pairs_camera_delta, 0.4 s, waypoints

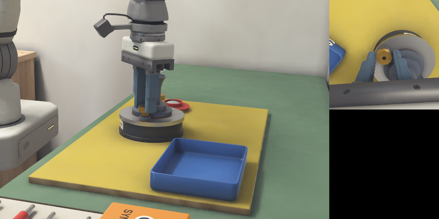R -36 -11 936, -4 96 27, -55 -25 80, 29. Camera 325, 4 -96 -27

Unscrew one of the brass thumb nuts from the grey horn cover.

position x=+0 y=+0 z=+0 rotation rx=-0.1 ry=+2.4 rz=+0.7
